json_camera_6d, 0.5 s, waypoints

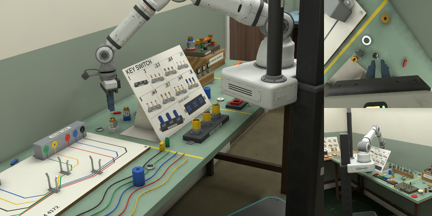R -205 -3 1769, 7 93 35, -33 -31 89, 15. Base. Camera 683, -6 -93 -35
{"arm": {"position": [-0.205, -0.003, 1.769], "rotation": [-0.940, 0.176, -0.291, -0.334, -0.313, 0.889], "gripper": 0.015}, "base": [0.000, 0.000, 0.000]}

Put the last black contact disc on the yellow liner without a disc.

{"arm": {"position": [-0.201, 0.049, 1.786], "rotation": [-0.937, 0.180, -0.299, -0.342, -0.311, 0.887], "gripper": 0.015}, "base": [0.000, 0.000, 0.000]}
